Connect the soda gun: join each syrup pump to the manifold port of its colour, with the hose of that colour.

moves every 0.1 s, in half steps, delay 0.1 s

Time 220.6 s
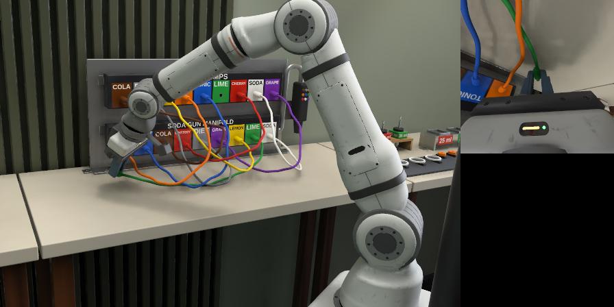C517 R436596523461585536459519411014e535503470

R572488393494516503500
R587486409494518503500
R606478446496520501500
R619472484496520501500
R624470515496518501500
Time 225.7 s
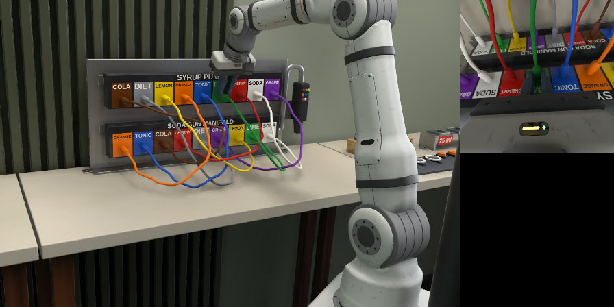C517 R497556583478587544411500455014e560497478

hold
hold
R501498499
hold
hold
hold
R501498499500500500510
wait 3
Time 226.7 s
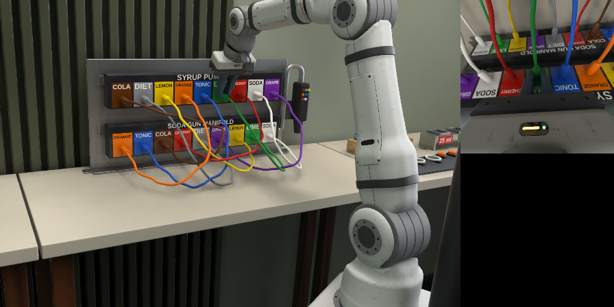C517 R497556583478587544411500455015e560498479

R500500500
R506486489499500499500
R515460472499502499503
R523440454
R530436441499500499505
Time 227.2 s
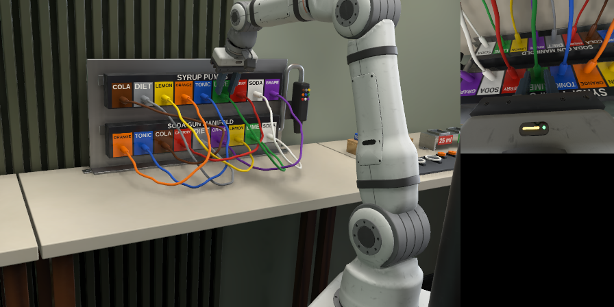C517 R499550578478587544411500455027e563496473

R536440430
R539444419500500500505
R542446413
R545448414500500500503
R537456426
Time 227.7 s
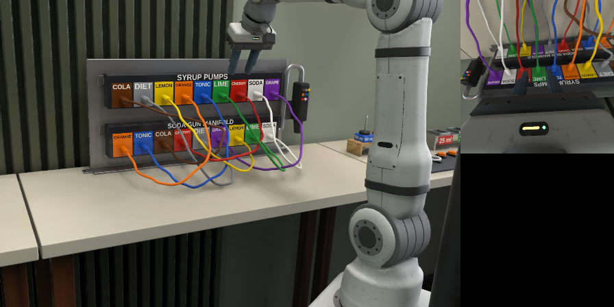C517 R508536560478587544411501455037e573493458

R528466443
R517480465
hold
hold
hold
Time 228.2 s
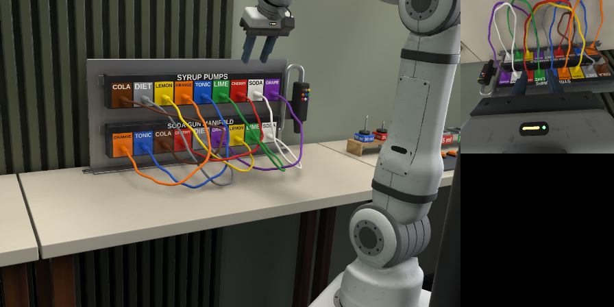C517 R515528547478587544411501455040e581493447

hold
hold
R500500500
hold
hold
